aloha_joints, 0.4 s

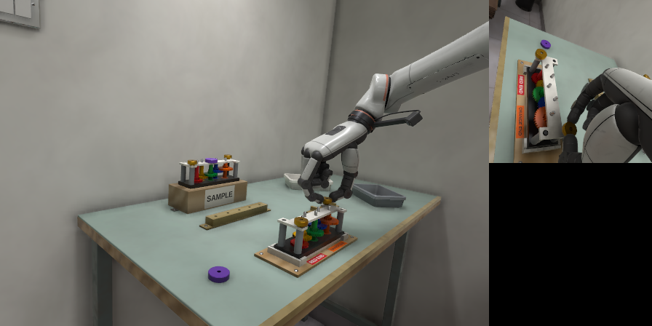R joints -10 12 97 14 86 -123, 532 221 875, 0 0 -100, -10 100 0, 7, tips 21 46 154, 28 86 157, 9 63 101, -14 59 91, -30 58 82. Torso joints 302. Base. Camera -83 515 1065, 97 -16 -17, -15 -99 7
[-0.173, 0.206, 1.688, 0.245, 1.506, -2.152, 0.05, 0.021, 0.046, 0.154, 0.028, 0.086, 0.157, 0.009, 0.063, 0.101, -0.014, 0.059, 0.091, -0.030, 0.058, 0.082, 0.302, 0.000, 0.000, 0.000]

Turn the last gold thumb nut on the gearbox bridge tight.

[-0.172, 0.206, 1.690, 0.246, 1.506, -2.153, 0.09, 0.027, 0.041, 0.154, 0.024, 0.090, 0.157, 0.009, 0.063, 0.101, -0.014, 0.059, 0.090, -0.030, 0.058, 0.082, 0.302, 0.000, 0.000, 0.000]
